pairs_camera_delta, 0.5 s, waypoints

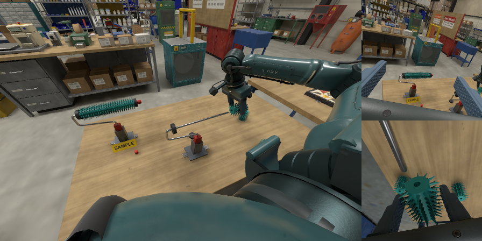R 248 -53 531, 37 68 64, -36 -53 77, 57. L -383 58 -75, 3 -64 77, 100 -1 -5, 110. Base. Head -29 44. Camera 554, 0 -72 -69

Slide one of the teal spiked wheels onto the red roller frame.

R: position x=-71 y=+23 z=-29 rotation rx=+0.4 ry=+0.7 rz=-1.1 grip=-6 | L: position x=+0 y=+0 z=+0 | head pan=+0.1 tilt=-0.1
